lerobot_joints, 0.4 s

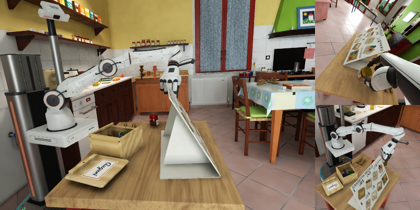R joints -29 57 30 -85 137 59, 726 224 913, 1 3 -100, 3 -100 -3, 9, tips 25 73 171, 32 144 177, 9 62 105, -14 57 94, -30 56 84. Torso joints 366. Base. Camera 989 -776 1122, -34 91 -23, 94 34 -6
{"j1.pos": -28.5, "j2.pos": 56.7, "j3.pos": 30.0, "j4.pos": -84.6, "j5.pos": 137.2, "j6.pos": 58.9, "grip.pos": 7, "thumb_x.pos": 24.7, "thumb_y.pos": 72.5, "thumb_z.pos": 171.0, "index_x.pos": 31.7, "index_y.pos": 143.5, "index_z.pos": 177.5, "middle_x.pos": 8.6, "middle_y.pos": 62.1, "middle_z.pos": 105.4, "ring_x.pos": -13.7, "ring_y.pos": 57.3, "ring_z.pos": 93.9, "little_x.pos": -30.1, "little_y.pos": 55.9, "little_z.pos": 84.2, "t1.pos": 365.7, "forward.pos": 0.0, "left.pos": 0.0, "turn_left.pos": 0.0}

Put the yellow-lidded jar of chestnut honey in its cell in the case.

{"j1.pos": -25.5, "j2.pos": 52.6, "j3.pos": 33.7, "j4.pos": -94.3, "j5.pos": 154.2, "j6.pos": 57.7, "grip.pos": 0, "thumb_x.pos": 27.1, "thumb_y.pos": 84.4, "thumb_z.pos": 165.4, "index_x.pos": 30.0, "index_y.pos": 133.0, "index_z.pos": 179.8, "middle_x.pos": 8.2, "middle_y.pos": 62.1, "middle_z.pos": 105.8, "ring_x.pos": -13.8, "ring_y.pos": 57.2, "ring_z.pos": 93.1, "little_x.pos": -29.7, "little_y.pos": 56.0, "little_z.pos": 83.6, "t1.pos": 365.8, "forward.pos": 0.0, "left.pos": 0.0, "turn_left.pos": 0.0}
